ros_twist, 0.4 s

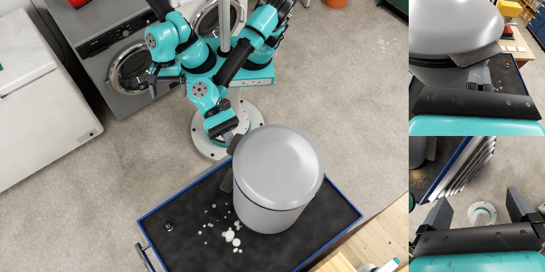R 517 -210 294, 50 0 -87, -8 -100 -5, 94. L 749 -6 341, 87 44 -21, 44 -90 -4, 0. Camera 1173 -33 1227, -46 -6 -89, 2 100 -7

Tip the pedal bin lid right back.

right_twist: {linear: {x: 0.000, y: 0.000, z: 0.000}, angular: {x: 0.00, y: 0.00, z: 0.00}}
right_gripper: {position: 0.094}
left_twist: {linear: {x: 0.025, y: 0.032, z: 0.205}, angular: {x: 0.03, y: -0.09, z: -0.13}}
left_gripper: {position: 0.000}
